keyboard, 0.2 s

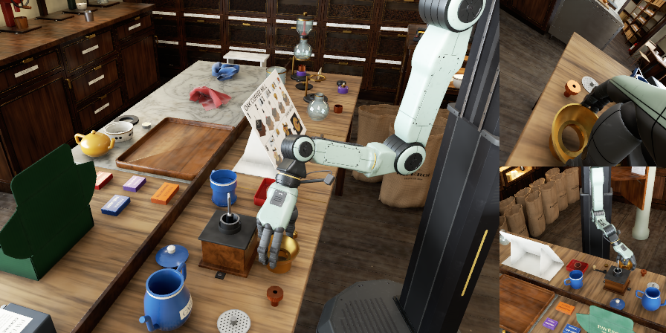R 78 744 825, 0 100 0, -50 0 -86, 97, tips 20 -2 149, 31 114 150, 8 113 150, -13 50 68. Base. Camera 817, 0 52 86, 100 0 0

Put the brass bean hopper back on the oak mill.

> r8 x15 ring 0 2 0
